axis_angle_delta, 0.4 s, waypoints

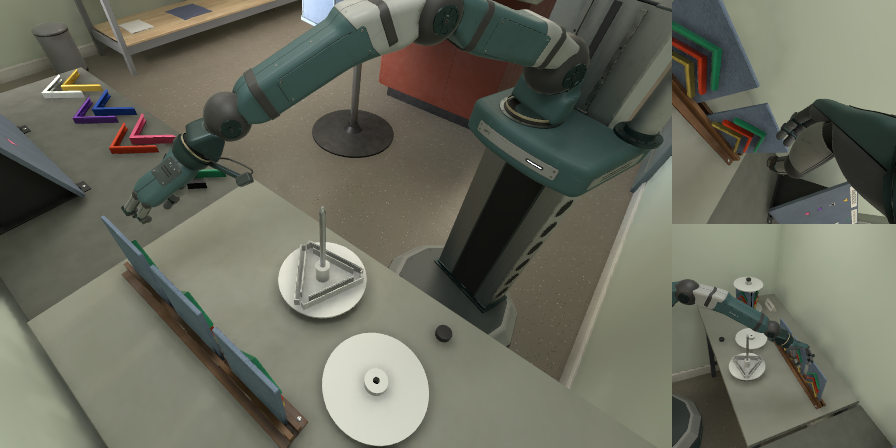R 855 -171 226, 27 -44 -86, 94 32 13, 28, tips 15 25 124, 21 69 125, 4 68 125. Base. Camera 810 381 706, -35 -56 -75, -86 51 3

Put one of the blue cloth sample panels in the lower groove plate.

position: 0.2 0.0 -0.3; rotation: 0.55 0.81 0.23 0.5; gripper: 2.8; thumb: 0.0 0.0 0.0; index: 0.0 0.0 0.0; middle: 0.0 -0.1 0.0
base: 7.4 0.0 0.0
